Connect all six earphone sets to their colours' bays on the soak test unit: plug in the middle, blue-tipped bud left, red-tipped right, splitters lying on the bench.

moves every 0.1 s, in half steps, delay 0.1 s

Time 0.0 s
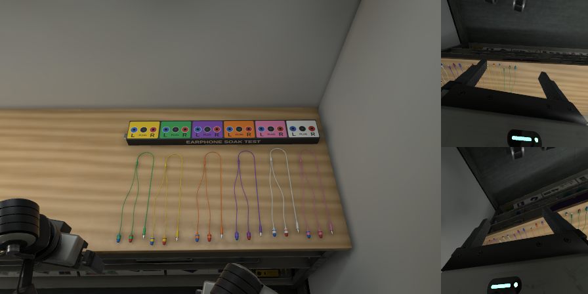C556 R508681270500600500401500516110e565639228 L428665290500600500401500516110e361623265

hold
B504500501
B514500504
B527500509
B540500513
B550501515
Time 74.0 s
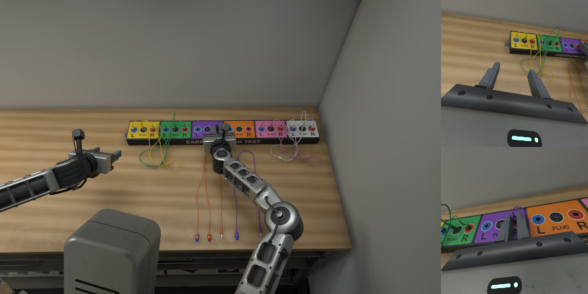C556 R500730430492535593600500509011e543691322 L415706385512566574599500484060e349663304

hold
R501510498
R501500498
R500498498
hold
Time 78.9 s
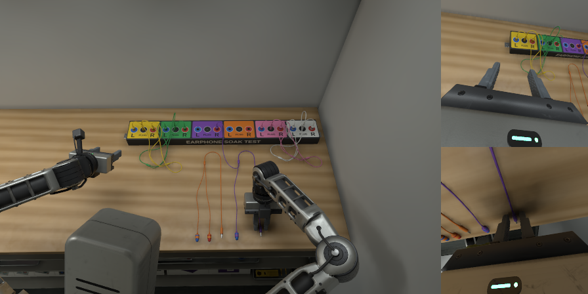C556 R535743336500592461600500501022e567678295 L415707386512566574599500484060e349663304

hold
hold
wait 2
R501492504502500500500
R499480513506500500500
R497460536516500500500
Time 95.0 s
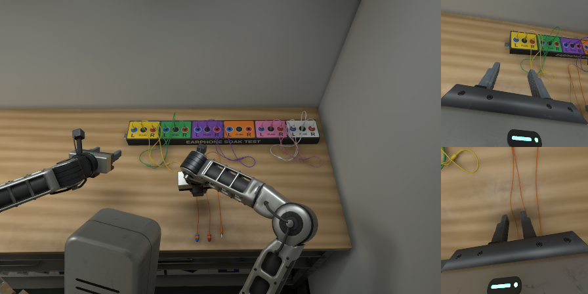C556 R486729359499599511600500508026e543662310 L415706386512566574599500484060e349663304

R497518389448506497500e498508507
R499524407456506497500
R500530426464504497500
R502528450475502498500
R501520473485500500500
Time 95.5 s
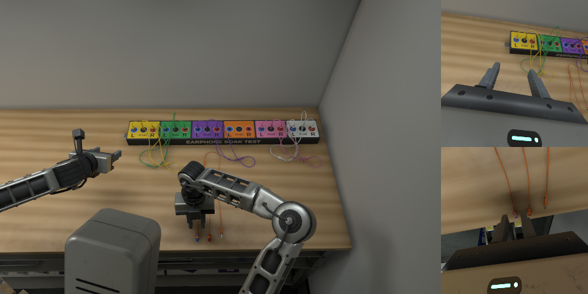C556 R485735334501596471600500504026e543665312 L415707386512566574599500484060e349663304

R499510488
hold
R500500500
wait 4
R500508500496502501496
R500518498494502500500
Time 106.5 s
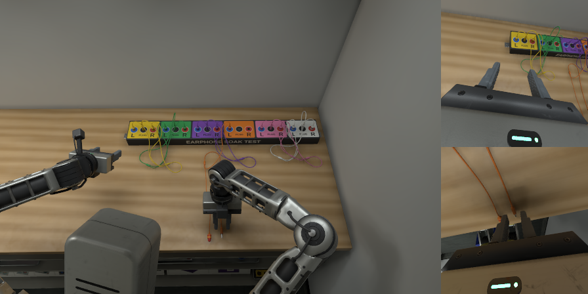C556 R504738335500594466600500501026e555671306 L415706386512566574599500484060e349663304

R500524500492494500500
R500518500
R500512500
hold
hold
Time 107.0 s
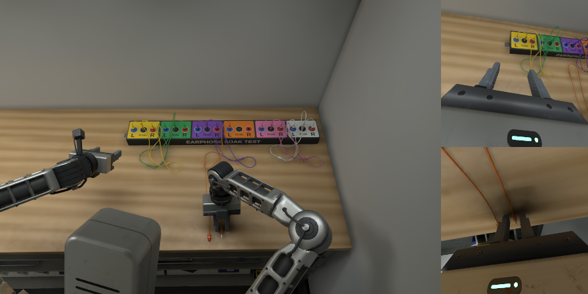C556 R504743335502592461600500505022e554673309 L415706386512566574599500484060e349663304

R498500500500500500478
hold
R500500500
hold
hold
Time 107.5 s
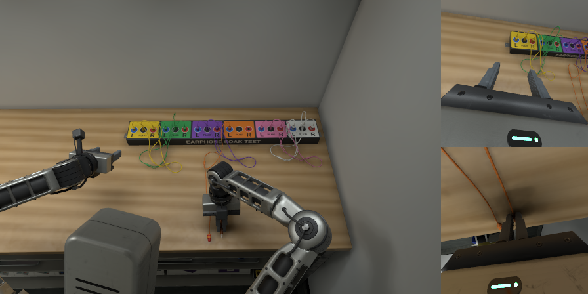C556 R504743335502592461600500505007e553673309 L415707386512566574599500484060e349663304

hold
R499492504502500500500
R499480513506500500500
R500460533517500502500
R504446557527498501500
R513446577535494499500e495470487
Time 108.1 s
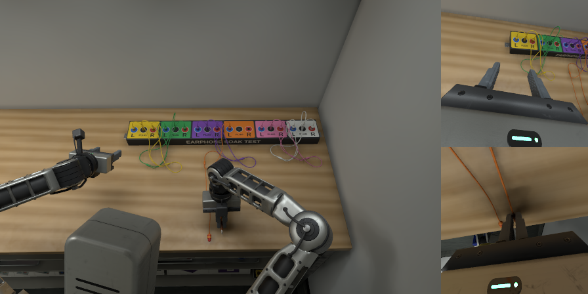C556 R504739339501594467600500505007e554671308 L415707386512566574599500484060e349663304

R527454588543488497500e498474484
R542468591545482497500
R554480590544478495500
R558484590545476497500
R556484591547474498500
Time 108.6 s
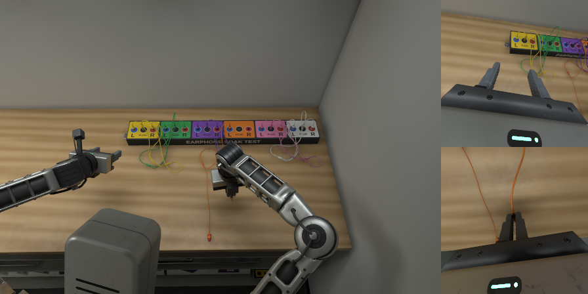C556 R513728362505600505598494517007e555667303 L415707386512566574599500484060e349663304

R552484592546474501500
R548484591546476503500e529522482
R532482593547486507500e520518489
R514480596548496509500
R498478599548506510500
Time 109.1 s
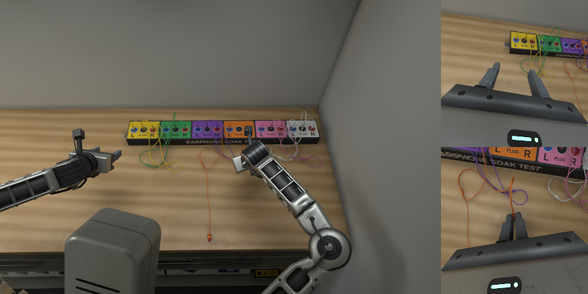C556 R527723387499588547593484532007e563673299 L415706386512566574599500484060e349663304

R489478602549514514500
R484480601547518515500
R483488597545518515500
R479506590542518520500
R479524580537516526500
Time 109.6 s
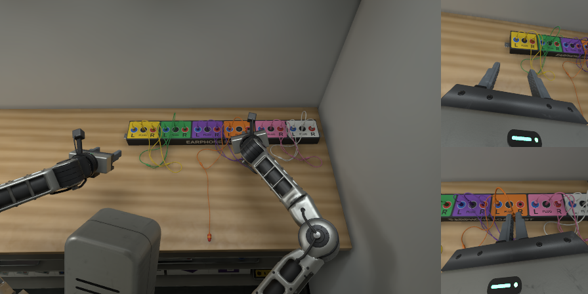C556 R525717415499560580598484513007e558677307 L415706386512566574599500484060e349663304

R481536563529514524500
R486538543519510518500
R489532523511506512500e487532516
R496522509
hold
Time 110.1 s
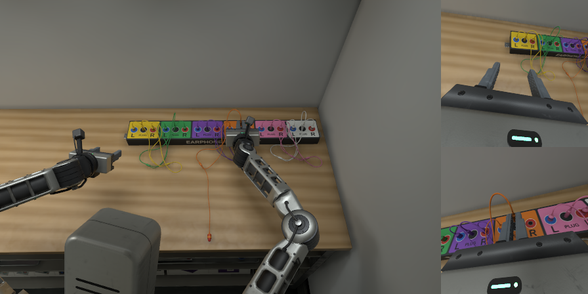C556 R521725430500539592600499500007e552689316 L415707386512566574599500484060e349663304

hold
hold
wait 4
R498506499
R498510499
R498514499502500500500
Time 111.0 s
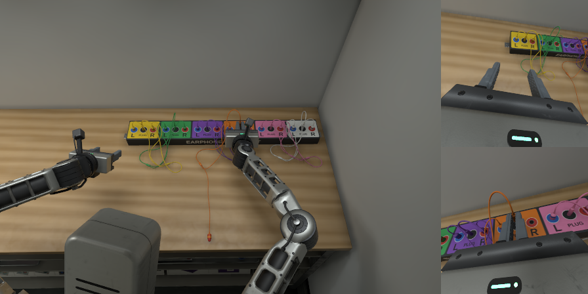C556 R521726430500539592600500500007e552690316 L415706386512566574599500484060e349663304

R500518500
R500524500
R500532500
R500536500
R500538500
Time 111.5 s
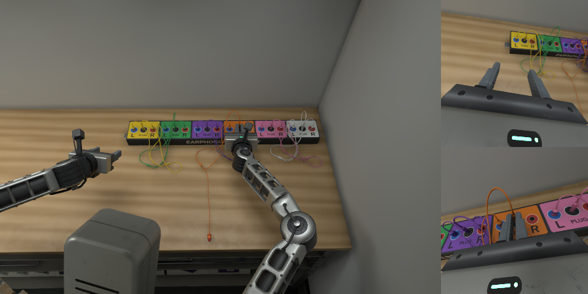C556 R521730430500537593600500500007e552694316 L415706386512566574599500484060e349663304

R500538500
R500528498
R500516498
R500504500
R500500500
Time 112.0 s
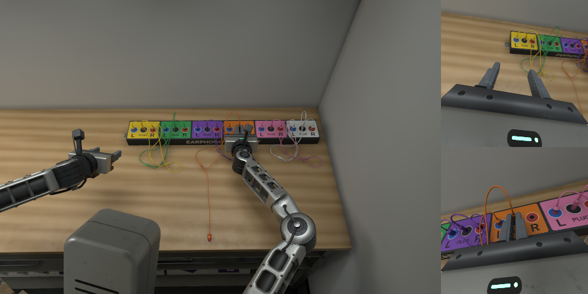C556 R521731430500536593600500500007e553695316 L415706386512566574599500484060e349663304

hold
hold
R500500500498500500513
hold
R500500500500500500500
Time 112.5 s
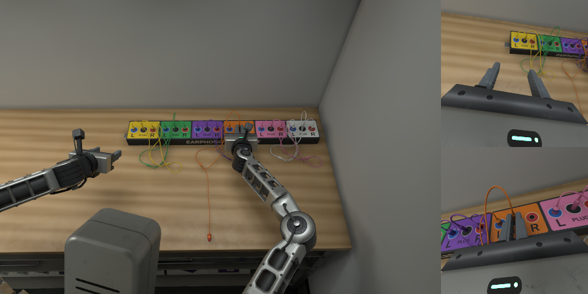C556 R521731430500539592600500500008e552694316 L415706386512566574599500484060e349663304

hold
R499498494
R498494486496500499500e506482492
R499486465487500499500e514466484
R501478438479500499500e525446469
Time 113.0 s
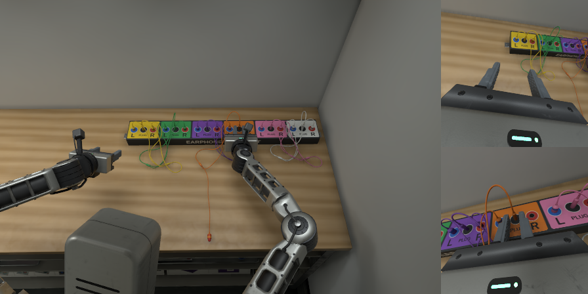C556 R521730429500540592600500500020e553692316 L415706386512566574599500484060e349663304

R503472413469500500500e532438457
R500466393459500500500e532436448
R488476381451500500506
R473492379446498499500
R464508381444498500500
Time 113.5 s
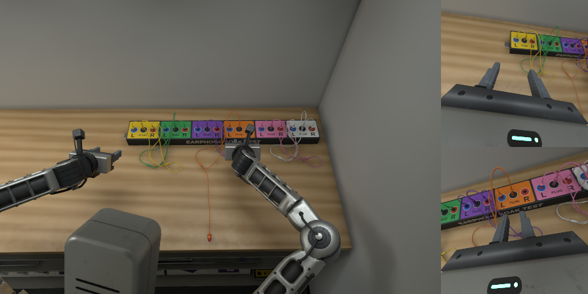C556 R520723404500566575600500500026e561677304 L415707386512566574599500484060e349663304

R458518383442498500500
R452522382440498499500e481474505
R449520381442498498500e476476510
R451518380442498498500e477484514
R453518380442498498500e476490519
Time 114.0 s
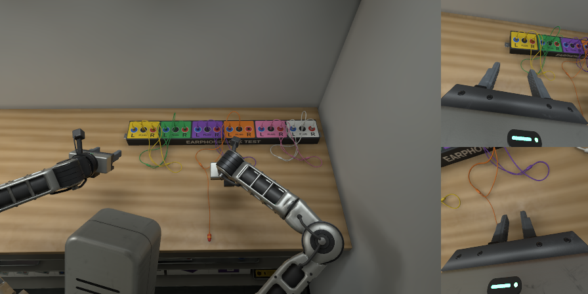C556 R508727372500595532600500501026e558671303 L415707386512566574599500484060e349663304

R453518382442498498500e476494520
R456518385444498498500e477500522
R466522397450500498500e481506521
R477530417460500498500
R489530441471500499500
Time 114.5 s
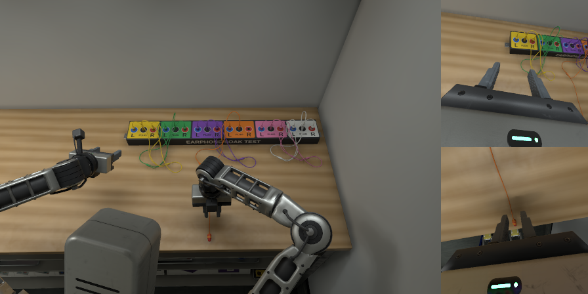C556 R496732341501598481600500503026e553670308 L415706386512566574599500484060e349663304

R496522462482500501500
R499514480
hold
hold
hold
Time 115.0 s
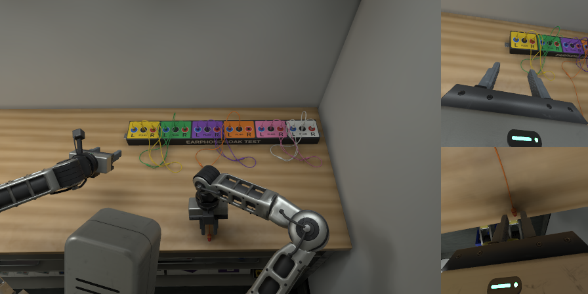C556 R495737331501594467600500503026e553672309 L415707386512566574599500484060e349663304

hold
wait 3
R500508500496500499496
R500518500492502500500
R500524500492502500500
R500524500494502500500
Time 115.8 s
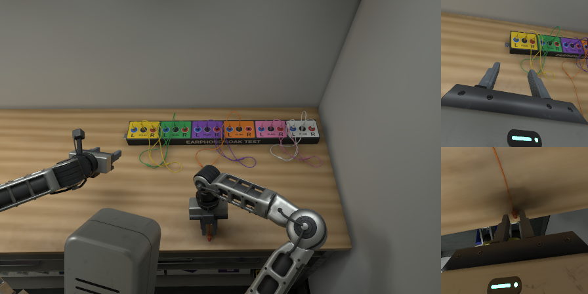C556 R494740331501593463600500502022e552674310 L415707386512566574599500484060e349663304

R500518500496500499500
R500510500
hold
R500502500
R500502500500500500478
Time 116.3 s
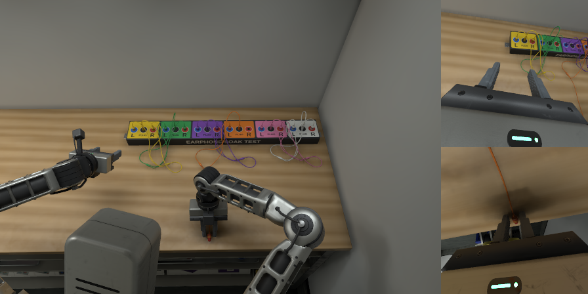C556 R494743331501592461600500502022e551676312 L415706386512566574599500484060e349663304

hold
hold
hold
hold
hold
R501490504502500500500
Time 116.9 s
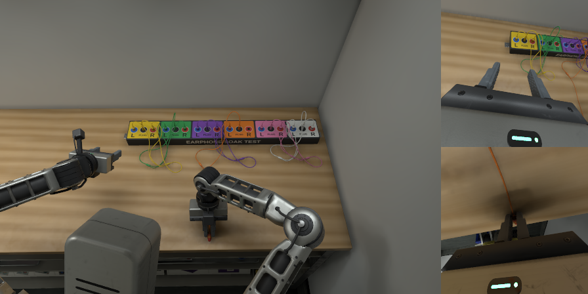C556 R494743331501592461600500502011e551676312 L415706386512566574599500484060e349663304

R501480512506500500500
R501460535517502502500
R503446561527502501500
R513446585539500500500
R526454603548500500500e505474480
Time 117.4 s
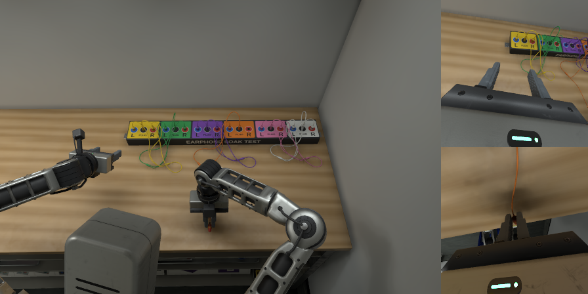C556 R495735339500596473600500501011e551672310 L415706386512566574599500484060e349663304

R539466614552502501500e513484478
R548478618554502501500e520498481
R553484621556502500500e523506484
R555482620556504500500
R555480618556504500500
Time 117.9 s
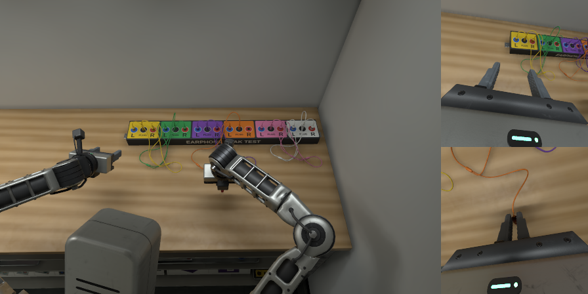C556 R506726370500598520600500500011e555670305 L415706386512566574599500484060e349663304

R555480618555502498500
R557480618555502498500
R557480618556502500500e509522504
R552482615554502501500e502522510
R545486610551502499500
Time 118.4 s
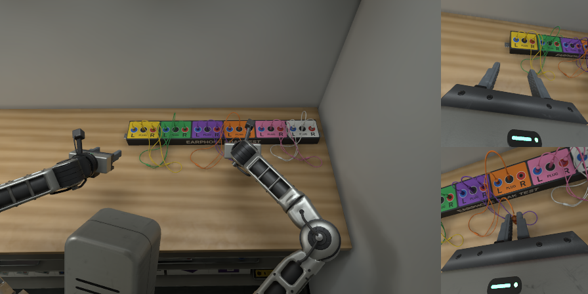C556 R522720402502575566600500497011e559675305 L415706386512566574599500484060e349663304

R532506601547502498500
R518522588541502498500
R507534566531500500500
R501540545521498501500
R500534525512500499500
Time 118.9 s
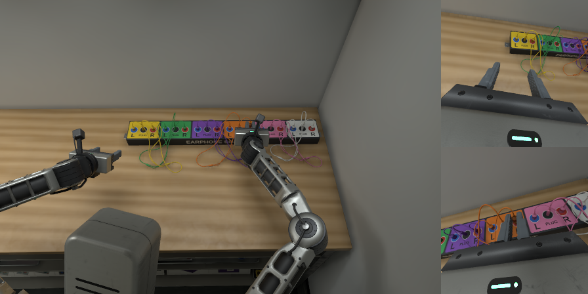C556 R530722427504544590600500496011e555686312 L415707386512566574599500484060e349663304

R498522509
R499510502
hold
hold
hold
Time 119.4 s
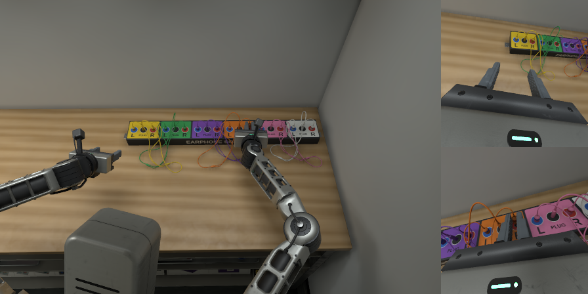C556 R530727431504539592600500496011e554691315 L415706386512566574599500484060e349663304

hold
hold
hold
R500504498502498501500
R498508499505498503500
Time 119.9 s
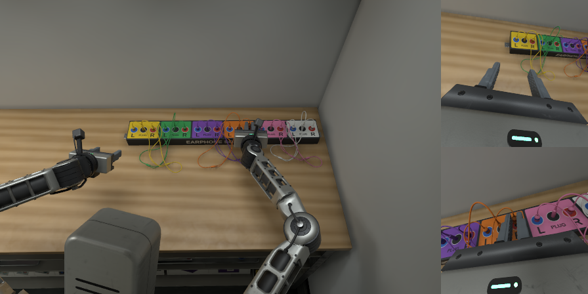C556 R530727431504539592600500496011e554691315 L415706386512566574599500484060e349663305

R500510498504500501500
R500512500
R500518500
R500526500
R500530500
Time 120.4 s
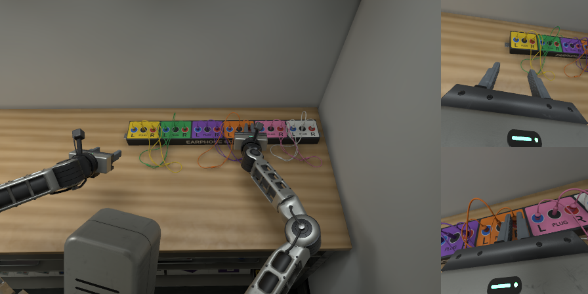C556 R530729431504536593600500496011e555695314 L415706386512566574599500484060e349663305

R500532500e497508503
Re495498503
hold
R500510498
R500500498
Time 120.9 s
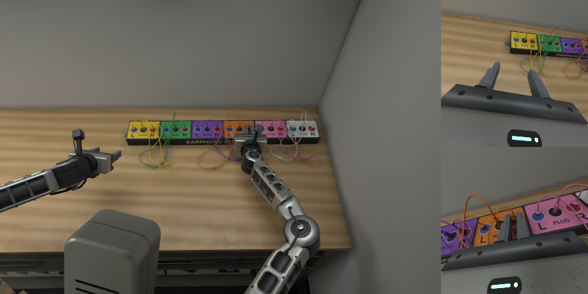C556 R530731431504535594600500496011e555696314 L415706385512566574599500484060e349664304

R498498499
hold
hold
hold
R500498498500500500510
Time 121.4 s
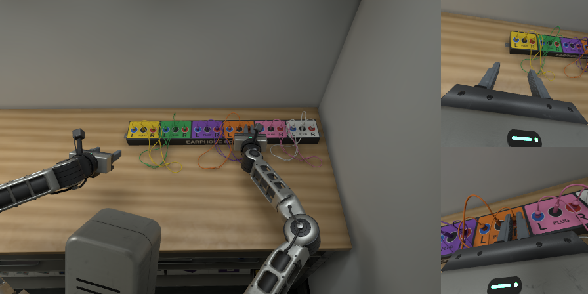C556 R530731431504537593600500496011e554694315 L415706386512566574599500484060e349664304

hold
hold
hold
R500498498
R500496492496500501500
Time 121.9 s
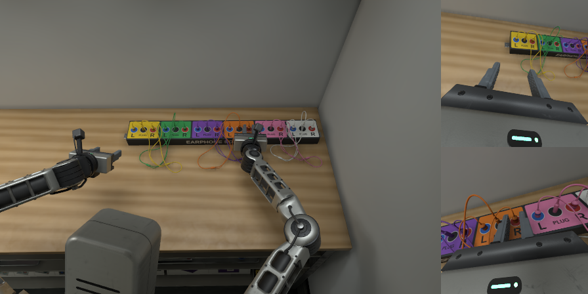C556 R530731430504537593600500496021e555694314 L415706386512566574599500484060e349663304

R498490478494500500500
R499482457490500501500
R501470438484500502539
R498456420480500501500e535446452
R497448408477498500500e535442444
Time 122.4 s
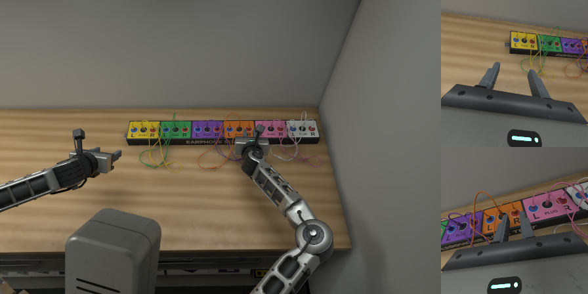C556 R530725419503546589600501496038e560688309 L415707386512566574599500484060e349664304

R498444402477498500500
R498442402478500502500
R497444406478500502500
R496450419482500501500
R498464443485500500500
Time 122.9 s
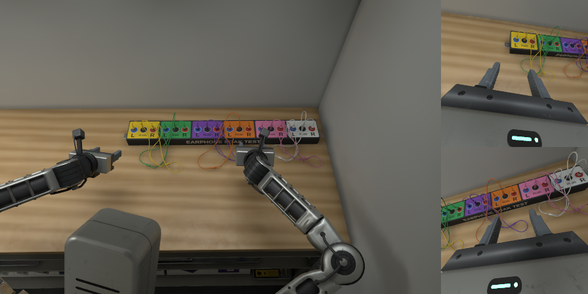C556 R529710393502562578600501496060e569677293 L415707386512566574599500484060e349663304

R499478465490500501500e504486483
hold
R499498496
hold
hold
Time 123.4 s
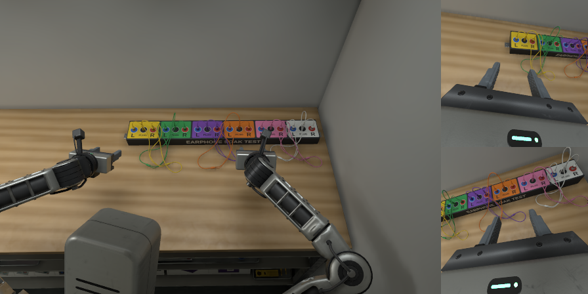C556 R528706386502566575600501496060e571675288 L415707386512566574599500484060e349663304

hold
hold
hold
hold
hold
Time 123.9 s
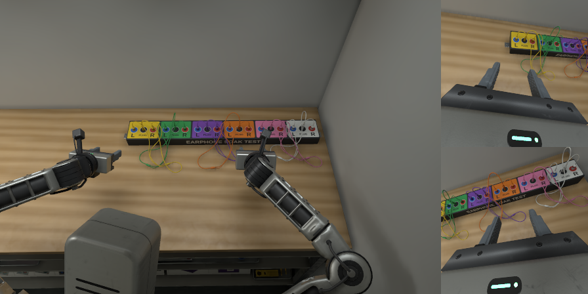C556 R528706386502566575600501496060e570675288 L415706386512566574599500484060e349663304

done
